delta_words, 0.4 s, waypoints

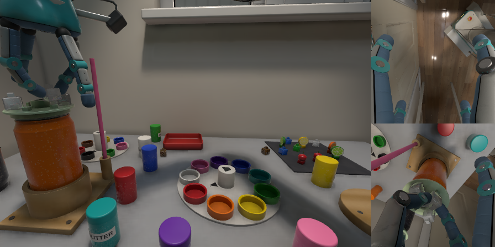R -198 19 252, -16 98 7, -38 0 -92, 12, tips 0 -12 121, 75 0 122, 0 14 123, -81 0 120. L -406 -108 -40, 0 100 0, 74 0 67, 126, tips 0 73 123, 73 0 123, 0 -73 123, -73 0 123. Base. Head -42 16. Camera 232, 0 28 96, 100 0 0

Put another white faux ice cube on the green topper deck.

R right 2 down 5 near 2 tipnear 3 ccw 1 close 12t500518488i501500499m500472480r495500498 L right 0 B500500500
